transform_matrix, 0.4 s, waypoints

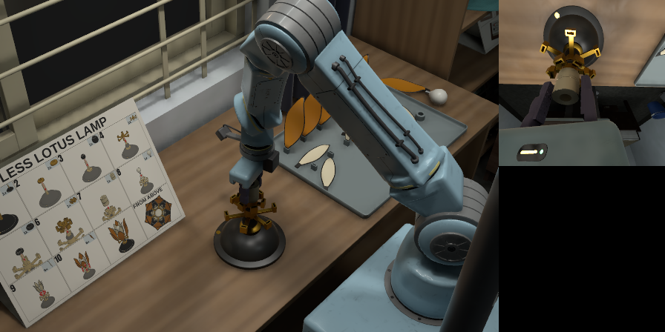R 466 26 168, 0 -1 -100, 25 -97 1, 44. Base. Camera -205 781 1139, 50 -54 -67, -73 -69 2
matrix: 0.968 0.252 0.001 0.466 0.252 -0.968 -0.006 0.026 0.000 0.006 -1.000 0.168; gripper: 0.044
base: 0.000 0.000 0.000

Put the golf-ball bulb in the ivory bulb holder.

matrix: 0.968 0.253 0.002 0.467 0.253 -0.968 -0.006 0.025 0.000 0.006 -1.000 0.232
